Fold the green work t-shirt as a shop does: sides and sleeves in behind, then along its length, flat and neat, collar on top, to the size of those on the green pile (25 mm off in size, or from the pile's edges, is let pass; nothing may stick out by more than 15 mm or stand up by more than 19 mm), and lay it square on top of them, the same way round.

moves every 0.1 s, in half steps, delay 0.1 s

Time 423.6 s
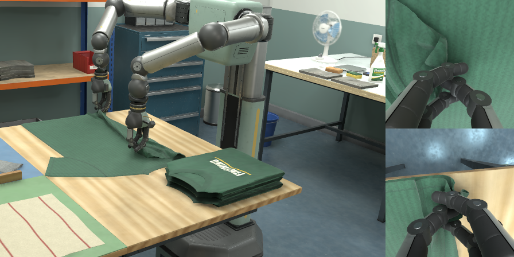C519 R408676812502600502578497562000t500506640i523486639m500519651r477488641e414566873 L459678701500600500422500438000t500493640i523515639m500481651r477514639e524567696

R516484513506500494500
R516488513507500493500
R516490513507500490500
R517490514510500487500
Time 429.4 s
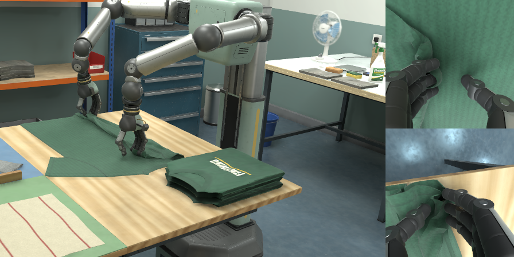C519 R398679805520597516575475561019t500462644i523499646m500499646r477499646e413566848 L453680696500600500422500438033t500526645i523477647m500476647r477476647e518570700

R487502490490500513500 L485500484
R487502490490500513500 L486500483
R486500489490500513500 L486498486
R484500487491502511500 L486498483
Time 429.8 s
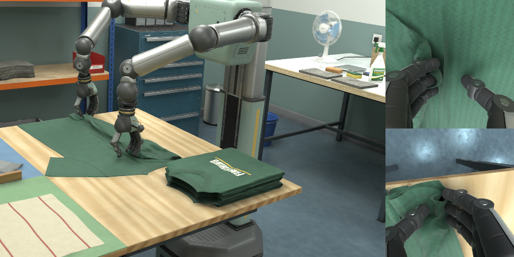C519 R395680803511599508577486562022t500460644i523499646m500499646r477499646e413565852 L449680692500600500422500438032t500526645i523477647m500476647r477476647e515571703

R486498486493502507500 L485498484
R485498484496500504500 L483498483
R480498483497500503500 L483498483r500499500
R482496482497500503500 L485498482
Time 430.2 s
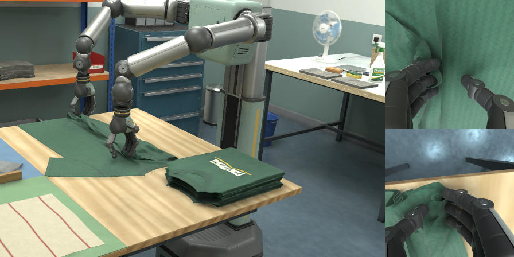C519 R391680800505600503578494562023t500459644i523499646m500500646r477499646e413565854 L445680689500600500422500438032t500526645i523477647m500476646r477476647e510573708

R482494484497500506500 L486496483
R482494484497500506500 L489494489
R486494486497500503500 L493494493
R489492489497500503500 L499492496
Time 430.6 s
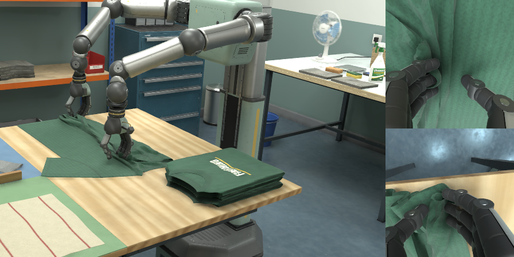C519 R386679796502600501578498562023t500459644i523499646m500500646r477499646e413566851 L441680685500600500422500438032t500526645i523477647m500476646r477476647e505577714

R492490491 L504488499r500499499
R493484493 L504484501m500502500
R494476491 L506478503
R494470494 L506470503r500500501
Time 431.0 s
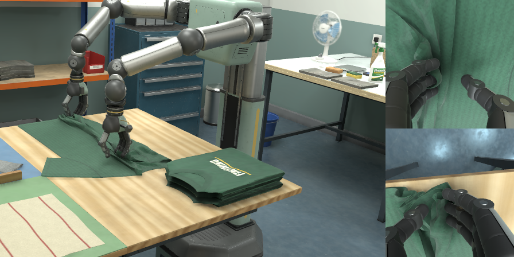C519 R383678794501600500578499562023t500459644i523499646m500500646r477499646e413565850 L440678684500600499422500438032t500526645i523477647m500476646r477476646e504576715

R496466496 L507464501
R497464497 L510464504
R500466497t500516501i500524501m500523501r500523501 L508466506
R501470499t500515500m500523500 L508470503
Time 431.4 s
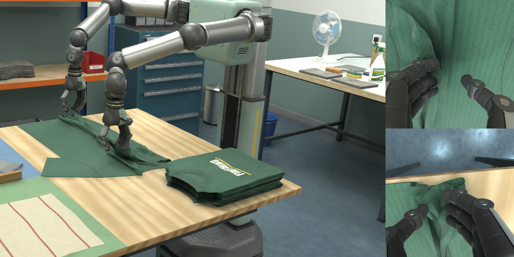C519 R381671792501600500578500562023t500459644i523499646m500500646r477499646e413562850 L440671684500600499422500438031t500526645i523477647m500477647r477476647e506571712

R500478500t500513500m500520500r500520500 L506478503
R501486501t500507500i500511500m500511500r500511500 L507488501m500500499
Lm500499500
hold
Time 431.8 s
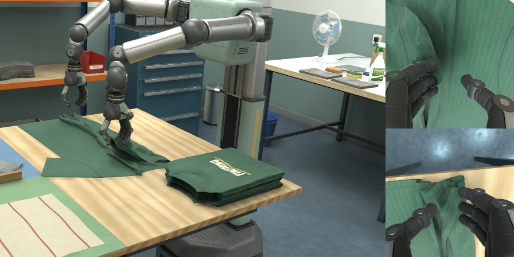C519 R381666792501600500578499562031t500473645i523522647m500521646r477521647e413559850 L441666685500600499422500438031t500526645i523476647m500477646r477476647e508567710

L504498501
hold
hold
R503498500
R503498497 L507498501
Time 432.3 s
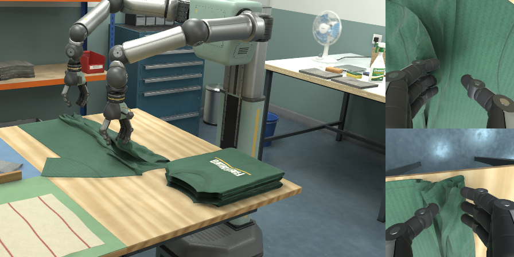C519 R381666792501600500578499562032t500475645i523524647m500524647r477524647e413559850 L441666685500600499422500438032t500526645i523476647m500476647r477476647e508567710

L508498503
hold
hold
L504498501
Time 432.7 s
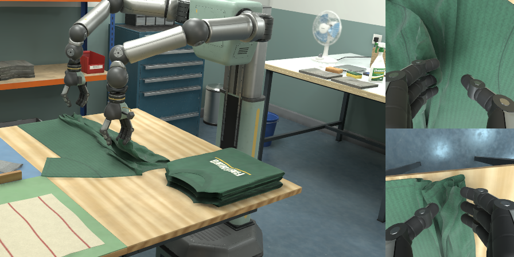C519 R381666792501600500578499562032t500475645i523524647m500524647r477524647e413559850 L441666685500600499422500438032t500526645i523476647m500476647r477476647e508567709

Lt500494500m500508500
Lt500480498m500512499
Lt500480497m500513498
Lt500483497m500514497
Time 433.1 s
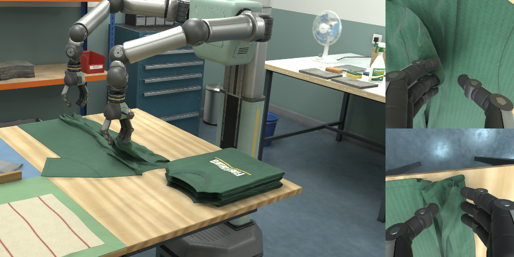C519 R381666792501600500578499562032t500475645i523524647m500524647r477524647e413559850 L441666685500600499422500438017t500517645i523476647m500483647r477476647e508567709

Lm500513497
hold
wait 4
Li500496500r500496500
Li500484501r500484501
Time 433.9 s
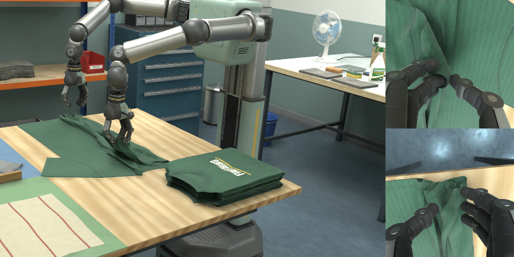C519 R381666792501600500578499562032t500475645i523524647m500524647r477524647e413559850 L441666685500600499422500438000t500508644i523476647m500490646r477476647e508567709

Li500481502r500481502
Li500481502r500481502
Li500481500r500481500
Li500481499r500481499
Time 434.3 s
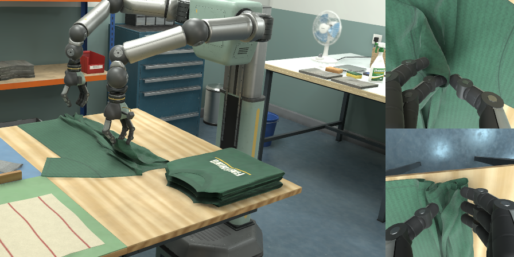C519 R381666792501600500578499562032t500475645i523524647m500524647r477524647e413559850 L441666685500600499422500438000t500508644i523459649m500490646r477460649e508567709

Li500484498r500483498
Li500488499r500487499
Li500491499r500490499
Li500493500r500492500
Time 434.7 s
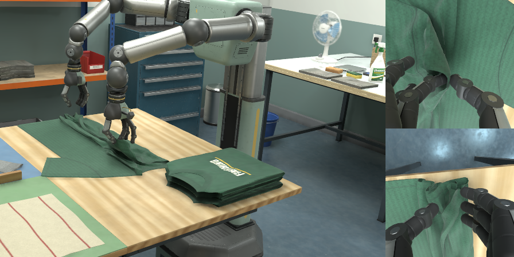C519 R381666792501600500578499562032t500475645i523524647m500524647r477524647e413559850 L441666685500600499422500438000t500508644i523440647m500490646r477440648e508567709

Li500493499r500493499
Li500493499r500493499
Li500493499r500493499
Rt500498500i500502500m500502500r500503500 Li500494499r500493499
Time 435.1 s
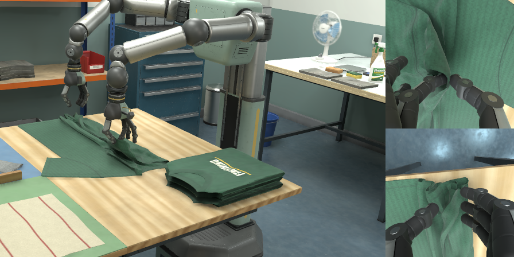C519 R381666792501600500578499562032t500475645i523524647m500524647r477524647e413559850 L441666685500600499422500438000t500508644i523431647m500490646r477431647e508567709

Rt500489504i500518503m500511503r500518503 Li500494499r500493498
Rt500471505i500545501m500529504r500545501 Li500494498r500495498
Rt500458502i500567488m500541501r500567488
Rt500461498i500560480m500540497r500560480
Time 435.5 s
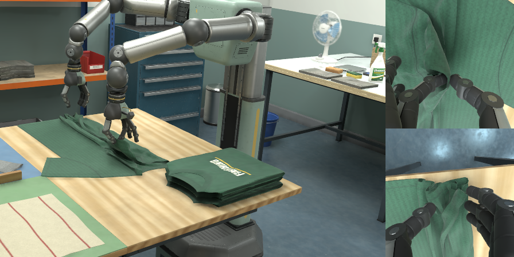C519 R381666792501600500578499562051t500466648i523541650m500534650r477541650e413559850 L441666685500600499422500438000t500508644i523423645m500490646r477423645e508567709

Rt500473495i500538481r500538481
Rt500484495i500517488r500518488
Rt500492497i500507494
hold
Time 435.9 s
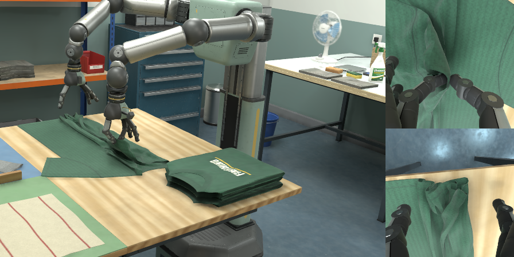C519 R381666792501600500578499562126t500429647i523600631m500573647r477600631e413559850 L441666685500600499422500438000t500508644i523421644m500490646r477421644e508567709

Ri500504497r500501499
Ri500504496
hold
Ri500501499
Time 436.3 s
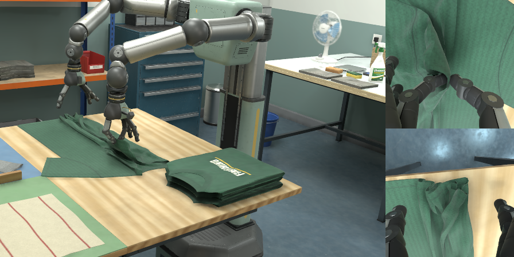C519 R381666792501600500578499562126t500425645i523601630m500574647r477601630e413559850 L441666685500600499422500438000t500508644i523421644m500490646r477421644e508567709

Rr500502498
Rt500503500m500497500
Rt500507500m500493500r500501499
R506498500500502500500t500510500m500490500
R506498500500504500500t500511500m500490500
R506498500500504500500t500510499m500490499r500502498
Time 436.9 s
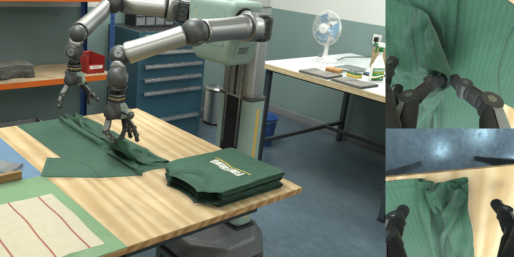C519 R381666792501600500579499562119t500431645i523603629m500567647r477601631e413559850 L441666685500600499422500438000t500508644i523421644m500490646r477421644e508567709

R506498500501506501500t500508499m500490499
R508498500501508501500t500506500m500490500
R508498500500508500500t500506500m500489500
R507500501500508500500t500506500m500489500
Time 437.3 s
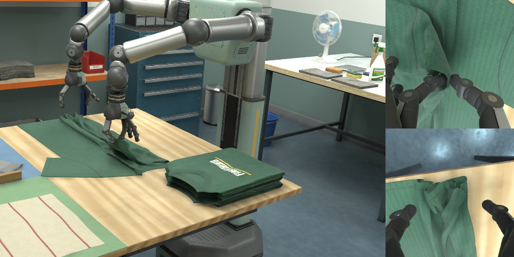C519 R382666792500600500582499558096t500441645i523602629m500555646r477600631e413559850 L441666685500600499422500438000t500508644i523421644m500490646r477421644e508567709

R507502501500508500500t500508500m500488500
R508502500499508501500t500508500m500489500
R508500500499508501500t500509500m500488500
R507500499500508500500t500509500m500495500
